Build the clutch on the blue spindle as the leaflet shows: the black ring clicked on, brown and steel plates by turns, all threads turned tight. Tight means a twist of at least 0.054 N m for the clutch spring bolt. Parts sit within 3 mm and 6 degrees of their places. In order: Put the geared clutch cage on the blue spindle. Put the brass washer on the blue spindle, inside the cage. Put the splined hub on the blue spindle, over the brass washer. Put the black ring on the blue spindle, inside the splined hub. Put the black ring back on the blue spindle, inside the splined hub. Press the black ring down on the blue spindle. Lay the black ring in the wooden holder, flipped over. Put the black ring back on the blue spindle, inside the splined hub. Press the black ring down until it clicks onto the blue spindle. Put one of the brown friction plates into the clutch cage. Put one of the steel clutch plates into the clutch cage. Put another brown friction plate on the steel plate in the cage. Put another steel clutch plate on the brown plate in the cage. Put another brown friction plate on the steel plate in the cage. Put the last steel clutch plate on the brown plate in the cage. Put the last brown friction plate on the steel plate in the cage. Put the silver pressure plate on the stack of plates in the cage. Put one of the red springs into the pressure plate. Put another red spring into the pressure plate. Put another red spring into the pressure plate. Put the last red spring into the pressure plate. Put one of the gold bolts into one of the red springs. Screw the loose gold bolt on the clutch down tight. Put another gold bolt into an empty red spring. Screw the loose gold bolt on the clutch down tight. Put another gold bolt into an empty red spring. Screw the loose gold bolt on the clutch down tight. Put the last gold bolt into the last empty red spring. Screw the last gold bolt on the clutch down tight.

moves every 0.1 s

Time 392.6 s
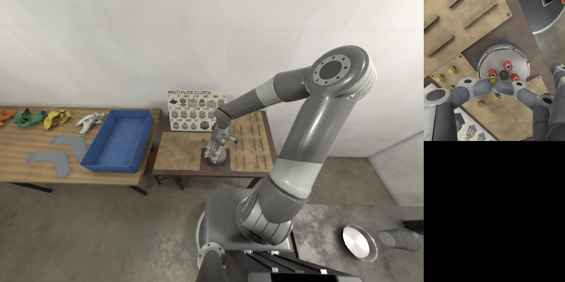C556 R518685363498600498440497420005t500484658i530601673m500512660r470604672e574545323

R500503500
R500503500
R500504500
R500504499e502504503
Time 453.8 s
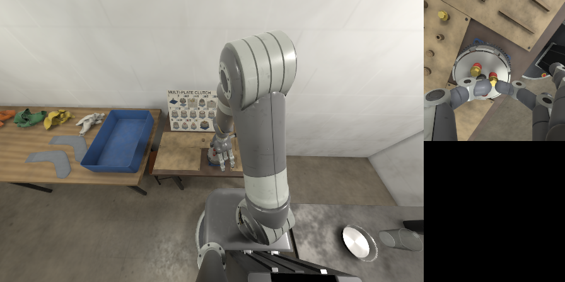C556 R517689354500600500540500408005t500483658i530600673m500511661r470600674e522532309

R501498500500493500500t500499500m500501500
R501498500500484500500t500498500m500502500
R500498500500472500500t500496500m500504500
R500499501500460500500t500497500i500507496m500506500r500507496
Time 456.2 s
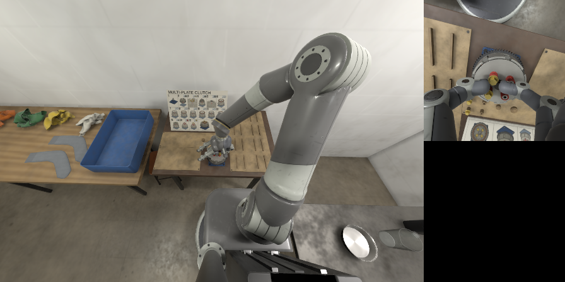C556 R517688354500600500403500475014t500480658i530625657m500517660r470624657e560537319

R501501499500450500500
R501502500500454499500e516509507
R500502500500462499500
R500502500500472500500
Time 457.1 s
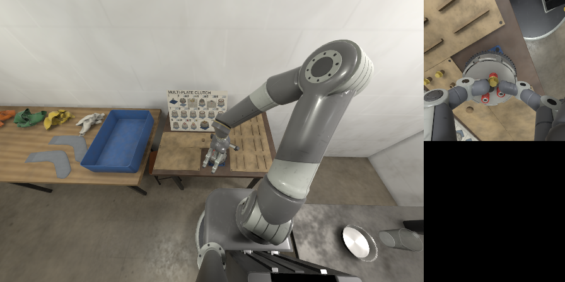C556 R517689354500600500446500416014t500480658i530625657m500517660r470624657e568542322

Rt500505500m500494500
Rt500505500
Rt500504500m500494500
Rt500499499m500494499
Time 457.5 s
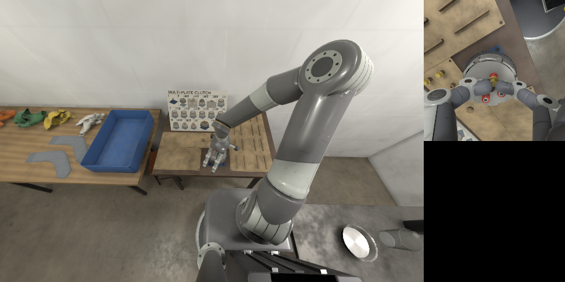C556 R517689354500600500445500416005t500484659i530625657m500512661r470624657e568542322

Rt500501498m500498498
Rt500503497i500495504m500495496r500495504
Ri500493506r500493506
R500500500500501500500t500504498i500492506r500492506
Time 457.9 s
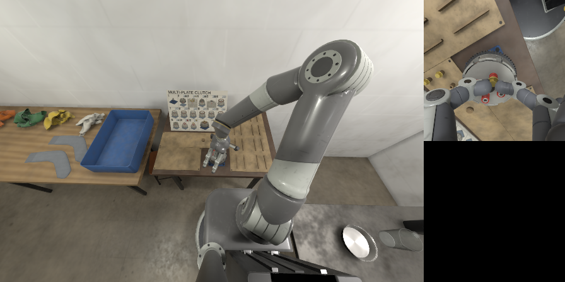C556 R517689354500600500445500416005t500483658i530620661m500511660r470620661e568542322

R500500500500509500500i500492506r500492506
R500500501500520500500i500492506r500492506
R500500501500532500500i500492505r500492505
R500500501500542500500i500492505r500492505
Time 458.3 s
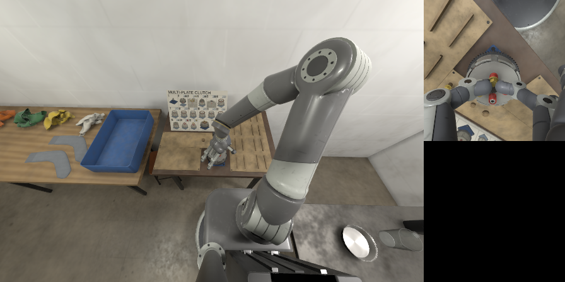C556 R517689354500600500418500443005t500484658i530610668m500512660r470610668e565540322

R500500501500549500500i500492505m500494497r500492505
R500500501500552500500i500494504r500493504
R500500501500554500500i500494504r500494504
R500500501500554500500
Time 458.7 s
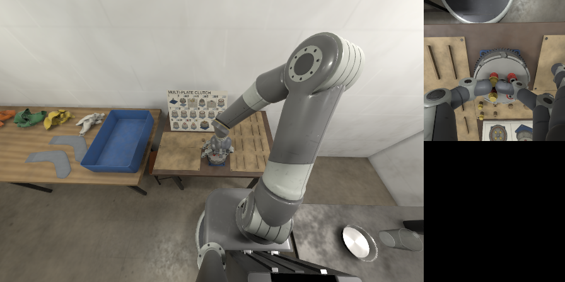C556 R517689355500600500402500520005t500484658i530602673m500512660r470602673e557537320

R500500501500554500500
R501500501500554500500e487496496
R501500501500554500500
R501500501500554500500
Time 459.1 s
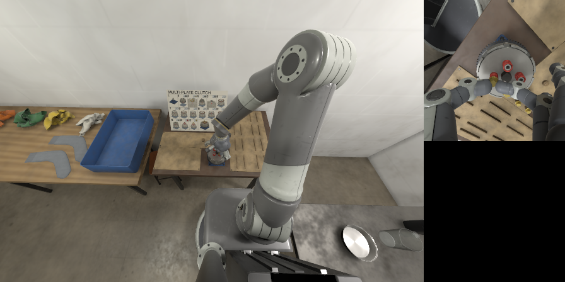C556 R517689355500600500449500586005t500484658i530601674m500512660r470601674e551535318

R501500501500554500500
R502500500500554500500
R502500500500554500500
R502500500500554500500
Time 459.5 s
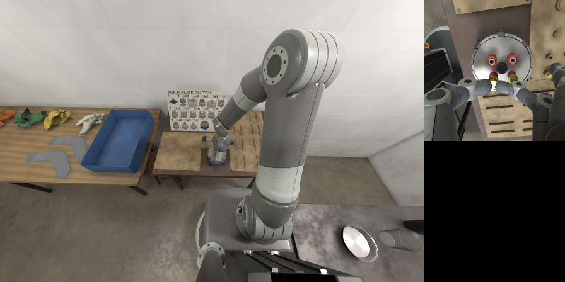C556 R517689355500600500530500595005t500484658i530601674m500511660r470601674e543533316

R501500500500554500500
R501500499500554500500
R501500499500554500500
R501500499500554499500e486498495
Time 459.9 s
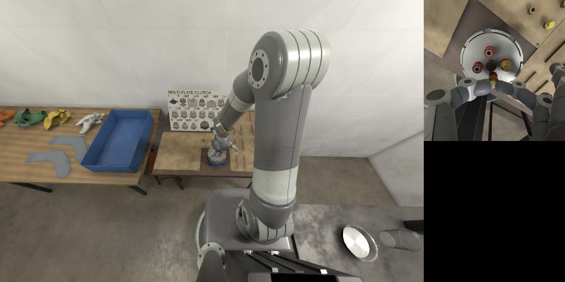C556 R518689355500600500591500541005t500484658i530601674m500511660r470601674e536532313

R501500499500554499500
R501500499500554500500
R500500499500554500500
R500500499500553500500
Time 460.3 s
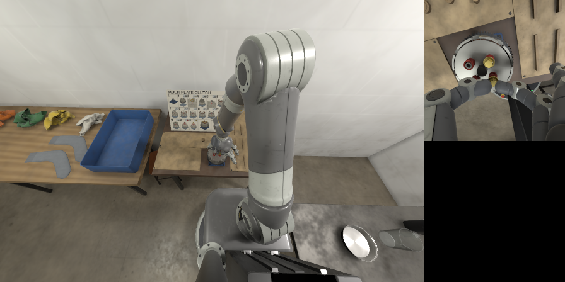C556 R518689354500600500591500459005t500483658i530601674m500511660r470601674e529532311

R500500499500551500500
R500500500500547499500
R500500500500538499500
R500500500500527500500
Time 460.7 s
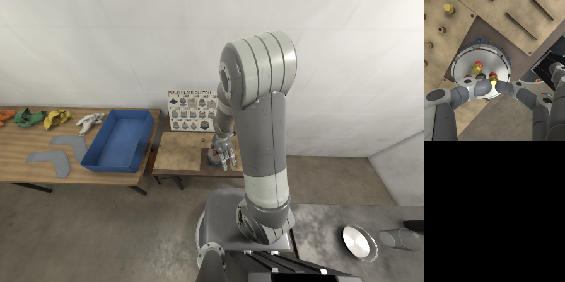C556 R518689354500600500547500412005t500483658i530601674m500511660r470601674e522532309

R501500500500515500500
hold
hold
R500499500t500503499m500496498
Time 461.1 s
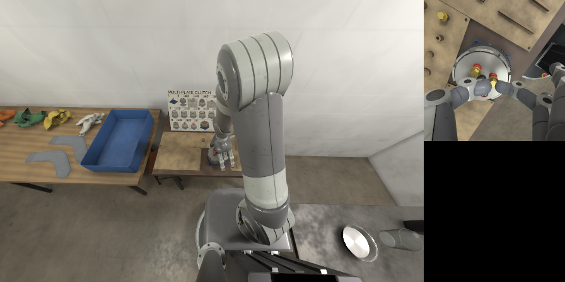C556 R517689354500600500540500408005t500483658i530601674m500511660r470601674e521533308

R500499500500498500500t500501499m500498499
R501498500500492500500t500499500m500501500e507498501
R501497500500484500500t500498500m500502500
R501498500500472500500t500496500m500504500
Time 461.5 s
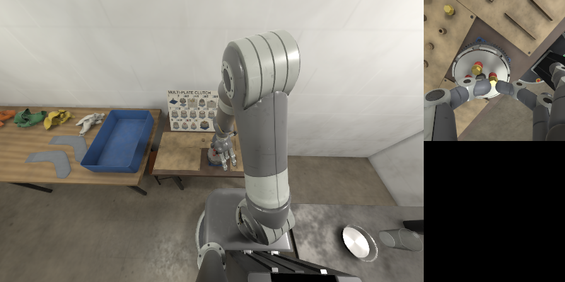C556 R518689354500600500556500417007t500482658i530601674m500512660r470601674e523532309

R500499500500461500500i500506497m500506500r500506497
R500499501500452500500t500499500i500514491m500504500r500515491
R500499501500447500500i500516490r500515490
R500500501500446500500i500514490r500512492
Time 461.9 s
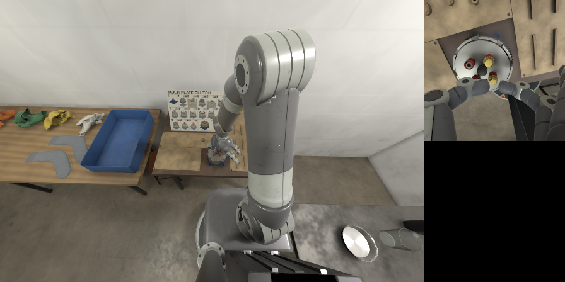C556 R518688355500600500597500478013t500480658i530615665m500517660r470614666e528532310

R500500501500445500500i500511491r500509493
R500500500499445500500r500508493
R500500500499445500500r500506495e520502507
R500500501500445501500r500503497
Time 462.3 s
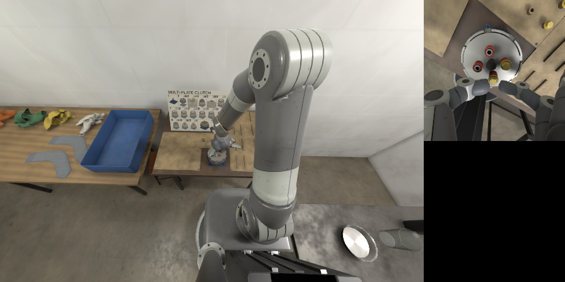C556 R518688355500600500580500559013t500481658i530619662m500517660r470621660e536532312

R500500501500446501500r500505496
R499500500500445500500r500503497
R499500500500445500500
R500500500500445500500
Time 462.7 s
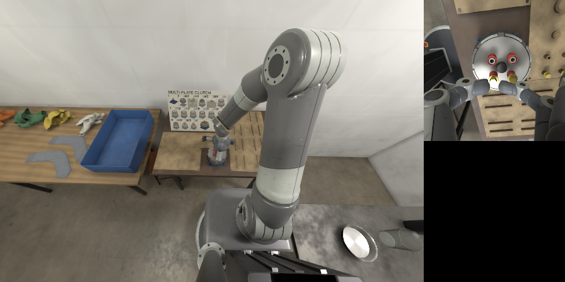C556 R517688355500600500508500600013t500481658i530619662m500517660r470625657e543533314

R500500500500446500500
R499500499500446500500
R499500499500445500500
R500500500500445500500
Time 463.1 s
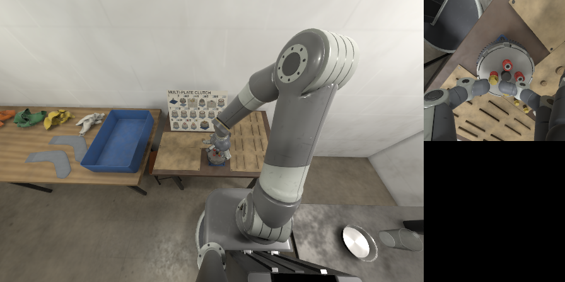C556 R517688355500600500430500572013t500481658i530619662m500517660r470625657e550534316

R500500500500445500500e520507507
R500500499500446500500
R500500499500446500500
R500500499500446500500
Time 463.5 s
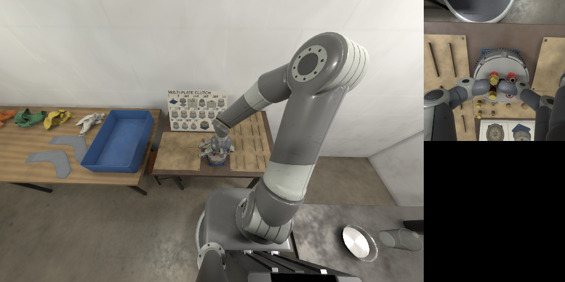C556 R517688355500600500400500495013t500481658i530619662m500517660r470625657e559537319

R500500499500448500500
R500501499500450500500
R500502499500453500500
R500503500500462500500
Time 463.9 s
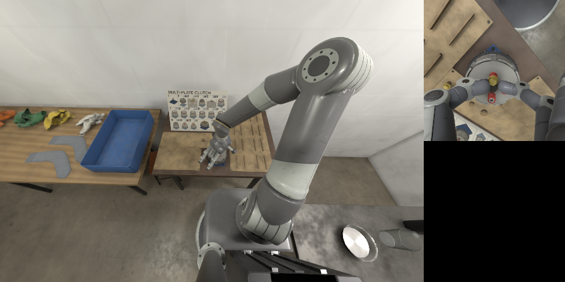C556 R517689354500600500430500429013t500481658i530619662m500517660r470625657e565540321

R501502500500472500500
R500501500500484500500
hold
hold
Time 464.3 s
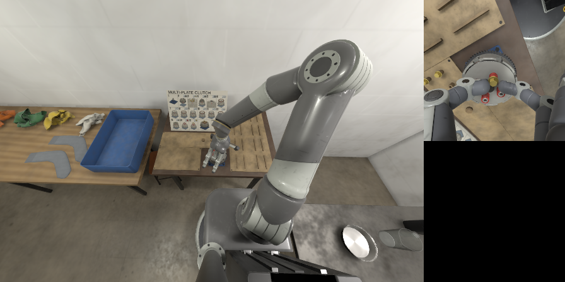C556 R517689354500600500446500416013t500481658i530619662m500517660r470625657e568542322

hold
Rt500504500i500506495m500496500
Rt500506500m500494500
hold
Rt500505499m500494499
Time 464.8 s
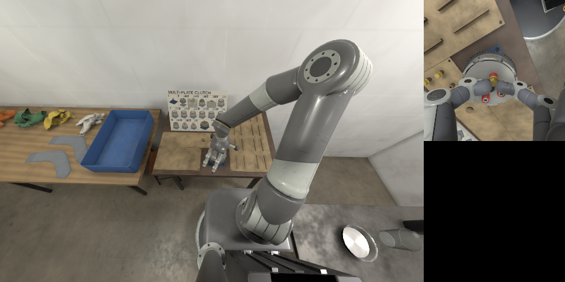C556 R517689354500600500445500416005t500484659i530624658m500512661r470625657e567541322

Rt500500499m500499499
Rt500502497i500499500m500495497r500498502
Rt500505496i500496504m500492495r500493506
Rt500507496i500492507m500489494r500493506
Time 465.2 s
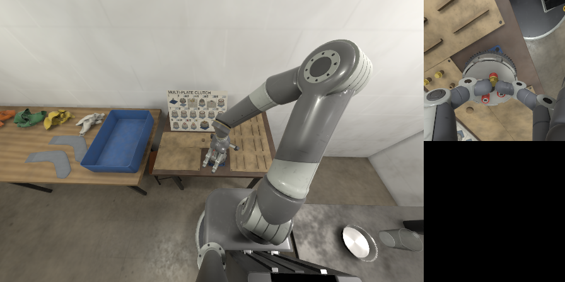C556 R517689354500600500445500416005t500484658i530621660m500512660r470623658e567541322

R500500500500501500500t500507496i500492506r500492506
R500500500500509500500i500491507r500492506e499499499
R500500500501519500500i500493505r500492506
R500500500500531500500i500493505r500492505
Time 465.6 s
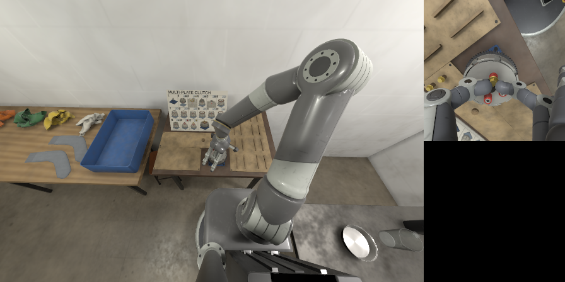C556 R517689354500600500434500425004t500484659i530612668m500512660r470613666e566541322

R500500500500540500500i500496503r500492505
R500500501500546500500i500497502r500492505e488495497
R500500501500550500500i500499500r500492505
R500500501500552500500r500492505
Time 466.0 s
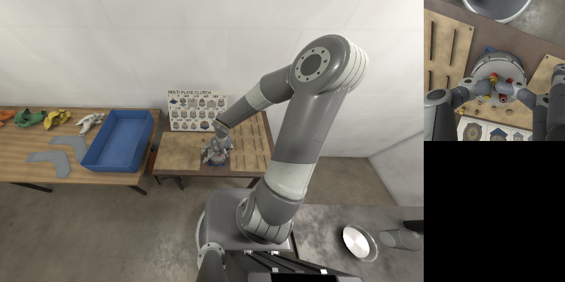C556 R517689355500600500401500485004t500484659i530606672m500512660r470603672e560538320

R500500501500552500500
R501500501500552500500
R501500501500552500500
R501500501500552500500
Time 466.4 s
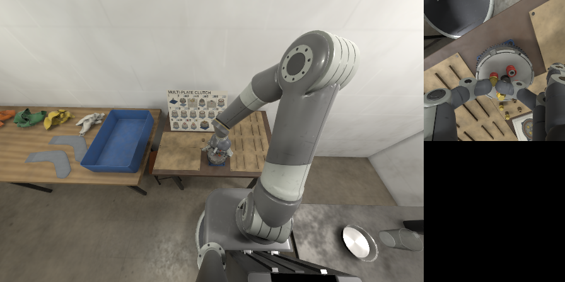C556 R517689355500600500421500561004t500484659i530602674m500512660r470598676e552535318

R501500501500552500500
R501500500500551500500
R502500500500551500500e489497496
R502500500500552500500
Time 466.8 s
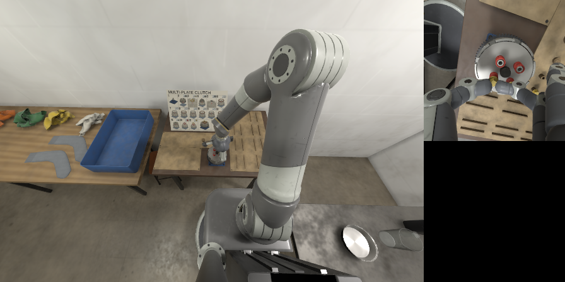C556 R517689355500600500489500599004t500484659i530601674m500512660r470598676e546534316

R502500500500552500500
R502500500500552500500
R501500500500552500500
R501500499500551500500
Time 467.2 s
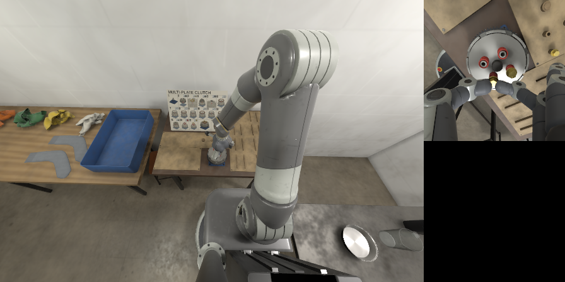C556 R517689355500600500565500576004t500484659i530601674m500511660r470598676e539533314

R501500499501551500500
R501500499500549500500
R501500499500545500500
R501500499500539499500
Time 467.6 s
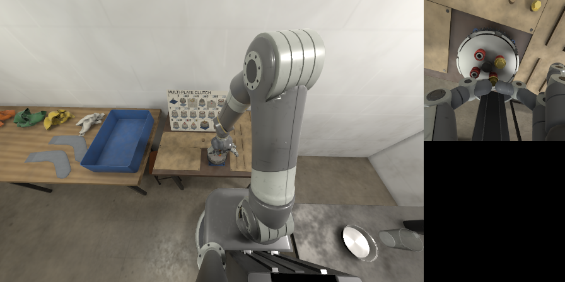C556 R518689355500600500599500511004t500484659i530601674m500511660r470598676e532532312

R501500499500533499500
R501500500500527500500e495500499
R501500500500522500500
R501500500500517500500
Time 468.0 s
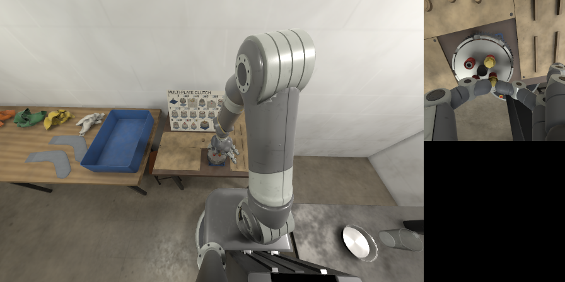C556 R518689355500600500595500468005t500483659i530601674m500511661r470598676e529532311

R500500499500512500500
R500500499500506500500
hold
hold
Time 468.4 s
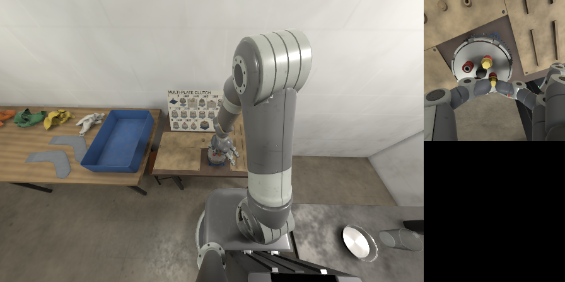C556 R518689354500600500590500457005t500483659i530601674m500512661r470598676e528532311

Rt500505497i500504498m500494496
Rt500501500i500501500m500499500
Rt500498500m500501500
Rt500497500m500503500
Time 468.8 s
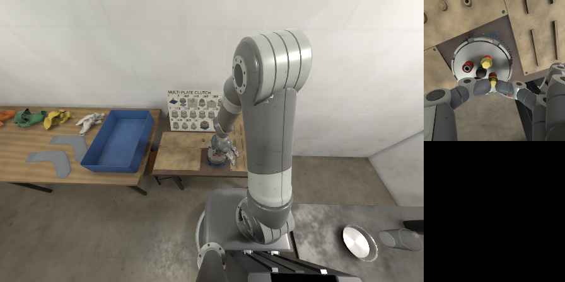C556 R518689354500600500591500458006t500482659i530601675m500512661r470598676e528532311

Rt500495500m500505500
Rt500498500i500509495m500505500r500509495
Rt500500499i500511493r500515491
Ri500516489r500515491
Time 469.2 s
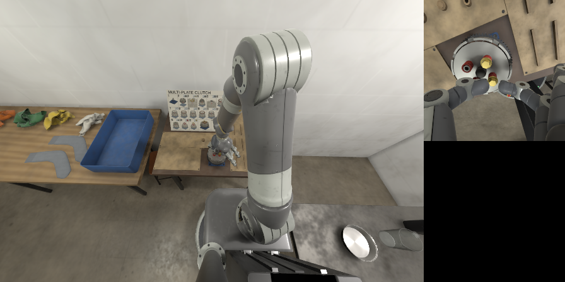C556 R518689354500600500591500458014t500480659i530609670m500517661r470608670e528532311

R500497501i500510493r500513491
R501492501500499500500i500507495m500500499r500510492
R503490506500495500500i500506495r500509492
R506493516500489500500r500508493
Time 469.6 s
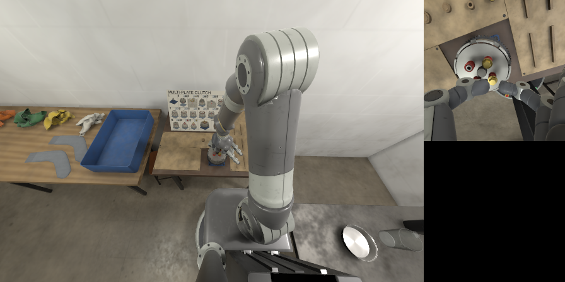C556 R519686357500600500593500463014t500480658i530617663m500517660r470618663e529531309

R510498530500479500500i500505496
R515502545500469500500i500505496r500503497
R519507553500462500500i500505496r500505496
R520516555500460500500i500504496
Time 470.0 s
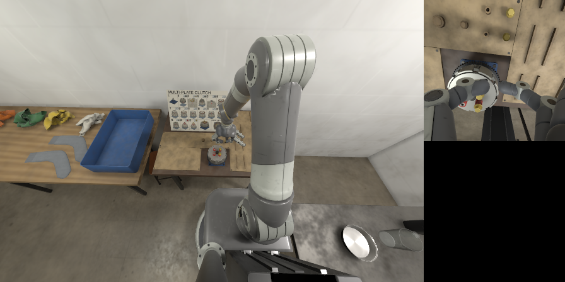C556 R526688377500600500599500512014t500480658i530622659m500517660r470621661e535536319

R518526550500464500500i500503497r500505496
R514534538500473500500r500504496e519534539
R508533524501482500500r500502498
R503524511501491500500
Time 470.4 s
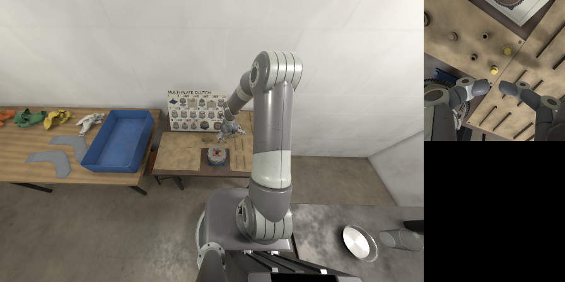C556 R531702391500600499588500547014t500480658i530624657m500517660r470625657e543550336

R500513503
hold
R500501499
R500500499
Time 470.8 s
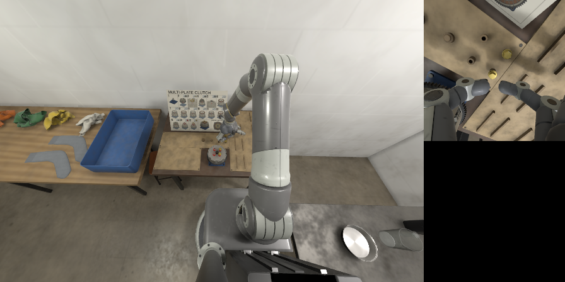C556 R531704392500600500588500548014t500480658i530624657m500517660r470625656e543553338

hold
hold
R500505500
R500510501500501500500
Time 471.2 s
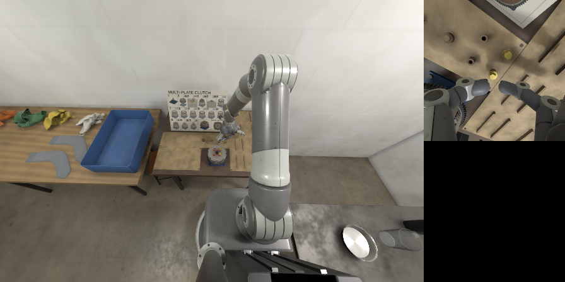C556 R531705392500600500588500547014t500480658i530624657m500517660r470625656e543553339

R499512501
R500511500
R500508500
R500504500
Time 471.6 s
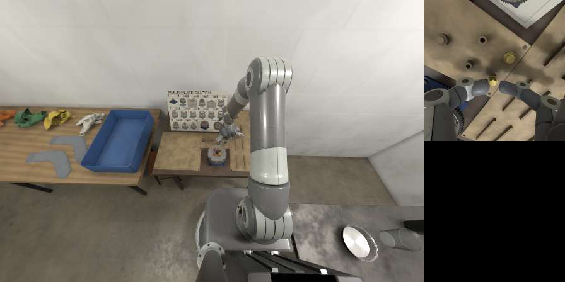C556 R531710392500600500588500547014t500480658i530624657m500517660r470625656e542557341

R500501501
hold
R501500500
hold
Rt500505499m500496500
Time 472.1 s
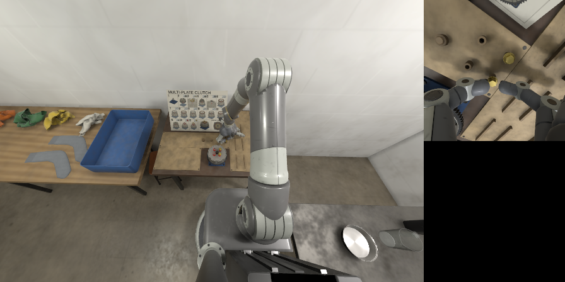C556 R531710392500600500588500547014t500480658i530624657m500517660r470625656e542557341

Rm500495500
Rt500505500
Rt500504500m500495500
R500500500t500499500m500495500
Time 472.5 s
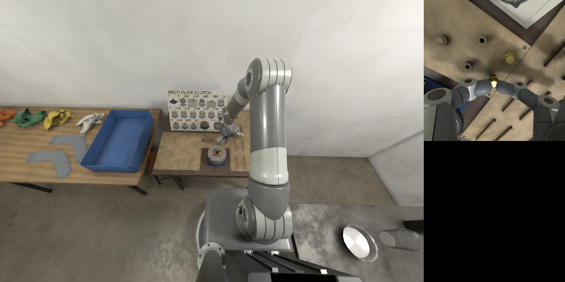C556 R531710392500600500588500547005t500484658i530624657m500513660r470625656e542557341

Rt500500499m500498499r500499501
Rt500502498i500494505m500496497r500494505
Ri500493506r500493506
R500498500t500505498i500492506m500495497r500493506
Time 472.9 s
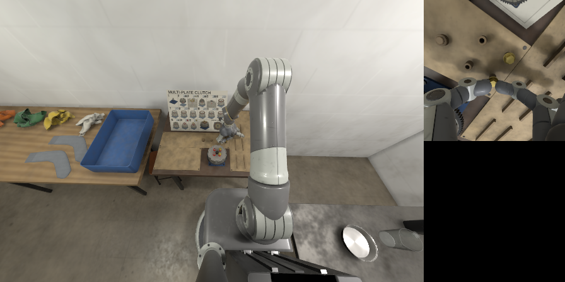C556 R531710392500600500588500547005t500483658i530620661m500511660r470621660e542557341

R500492500i500492506r500492506
R500484500500499500500i500492506r500492506
R500471498501493500500t500504498i500492505r500492506
R499460496500484500500i500492505r500492505
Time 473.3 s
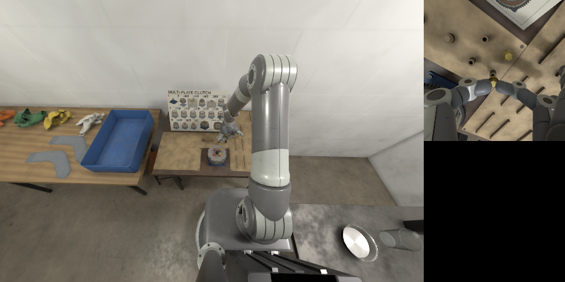C556 R531702392500600501586499551005t500484659i530611668m500512660r470612667e543552337

R496453494500469500500i500492505r500494504
R494453491500455500500i500493504
R492461487500448499500i500494503r500496502
R491472484500445499500
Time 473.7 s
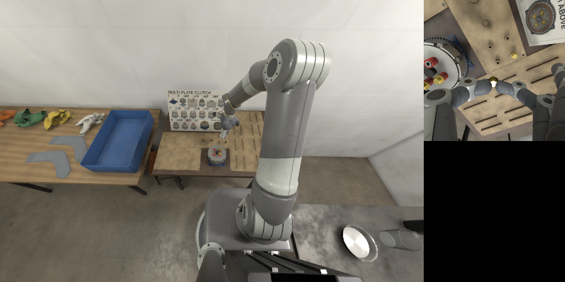C556 R528683388500600502541498591005t500484659i530602673m500512660r470606671e549540324

R489485481499444500500e517491486
R487495478499445500500r500497501e516495491
R485499476500445500500e513496493
R484500473500444500500
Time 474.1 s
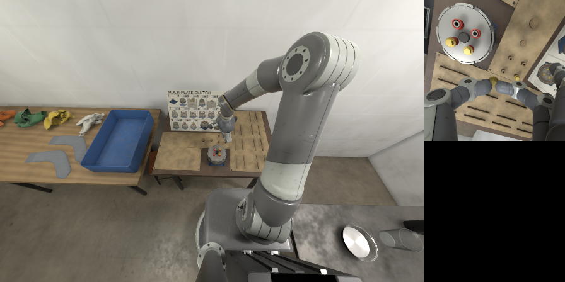C556 R522679378499600502457498590005t500484659i530600673m500512660r470601673e555536319

R483500471500444500500
R484501472500445501500
R485501474500444501500
R486500476500445501500
